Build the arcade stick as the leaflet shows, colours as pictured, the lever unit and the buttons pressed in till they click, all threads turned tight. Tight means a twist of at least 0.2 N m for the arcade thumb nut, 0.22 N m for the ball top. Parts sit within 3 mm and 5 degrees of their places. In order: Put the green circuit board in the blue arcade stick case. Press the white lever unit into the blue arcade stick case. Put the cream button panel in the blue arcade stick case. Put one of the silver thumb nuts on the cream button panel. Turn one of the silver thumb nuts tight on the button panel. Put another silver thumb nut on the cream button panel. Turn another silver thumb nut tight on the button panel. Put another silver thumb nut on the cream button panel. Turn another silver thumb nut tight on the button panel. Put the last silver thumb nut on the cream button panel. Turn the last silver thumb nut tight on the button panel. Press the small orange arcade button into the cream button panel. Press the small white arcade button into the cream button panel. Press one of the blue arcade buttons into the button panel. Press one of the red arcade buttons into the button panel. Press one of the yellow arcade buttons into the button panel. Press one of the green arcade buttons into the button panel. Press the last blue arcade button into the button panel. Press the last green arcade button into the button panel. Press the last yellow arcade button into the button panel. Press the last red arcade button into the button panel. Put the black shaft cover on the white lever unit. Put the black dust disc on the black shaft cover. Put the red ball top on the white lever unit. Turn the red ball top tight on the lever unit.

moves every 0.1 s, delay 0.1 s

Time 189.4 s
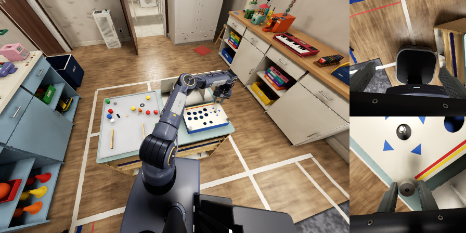C557 R584680396500600500403500525034e515606362 L385603212500600500512500599110e449538168 E417557

R500499498500442500500
R500499499501442500500
R500499500501443500500e501497499
R500499499500444500500
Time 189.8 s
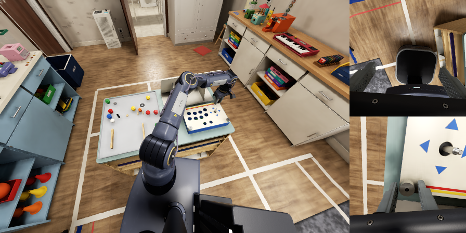C557 R584679395500600500416500446034e515603361 L385603212500600500512500599110e449538168 E417557

R500499499500443500500
R500499499500443500500
R500499499500443500500e502498499
R500499500500443500500
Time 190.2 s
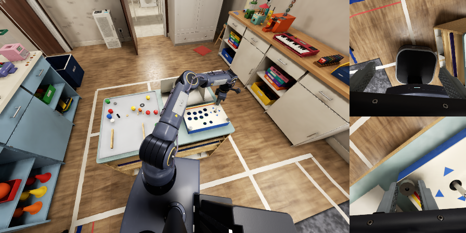C557 R583679395500600500482500402034e516601361 L385603212500600500512500599110e449538168 E417557

R500499499500444500500
R500499499500444500500
R500499499500443500500
R500499500500443500500
